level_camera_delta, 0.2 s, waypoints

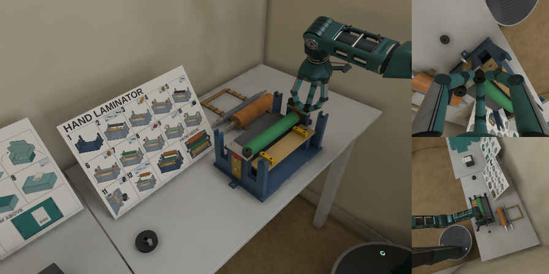R 282 538 741, -8 99 -13, -47 -15 -87, 22, tips 0 -21 152, 16 9 151, -15 9 151. Base. Camera 695, -5 66 75, 100 7 0

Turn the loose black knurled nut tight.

R499500499500560499485t500509497i492495496m507496496 B500500500
